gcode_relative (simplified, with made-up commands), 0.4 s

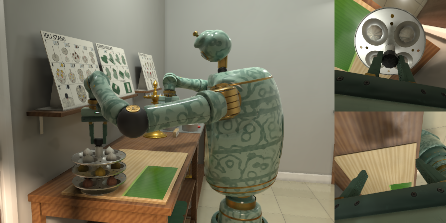R 383 -331 194, 0 17 -99, -100 -7 -1, 110. L 528 242 197, 0 0 -100, 95 32 0, 33. Base. Camera 73 1203 448, 20 -97 -14, -98 -20 1

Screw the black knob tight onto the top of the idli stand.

T2 G91 G1 X0.1 Y-0.6 Z-0.1 A-0.3 B-0.3 C-30.1 S22.7
